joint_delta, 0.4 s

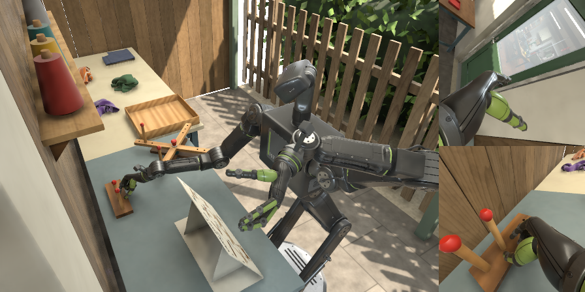R joints 27 21 3 66 -6 -43 88, 655 -447 44, 68 21 -70, 29 -96 0, 19, tips 15 23 124, 16 71 126, 6 43 74, -10 40 66, -21 39 59. L joints 5 129 30 118 -112 63 1, 486 334 648, 97 -26 -2, -24 -91 33, 96, tips 15 12 123, 21 -106 124, 4 -106 125, -13 -107 122, -28 -104 102. Torso joints 457. Base. Camera 736 747 1151, -36 -71 -60, -88 47 -2

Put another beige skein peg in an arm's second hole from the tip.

R544485493432476527507500t500500500i500500500m500500500r500500500l500500500 L501499500501500501500500
